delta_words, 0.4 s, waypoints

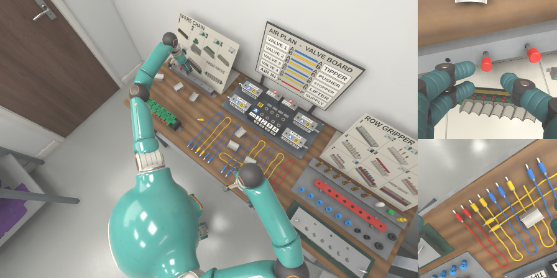R 88 817 111, 0 100 0, -35 0 94, 126, tips 0 -75 146, 12 74 147, -12 74 147. L -187 948 815, 17 98 11, -58 1 81, 25, tips 0 22 146, 12 -20 146, -12 -20 147. Base. Camera 1905, -5 93 36, 100 6 0

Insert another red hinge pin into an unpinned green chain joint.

R right 0 L left 1 down 14 tipaway 0 open 1t500500500i500500500m500500500 B500500500
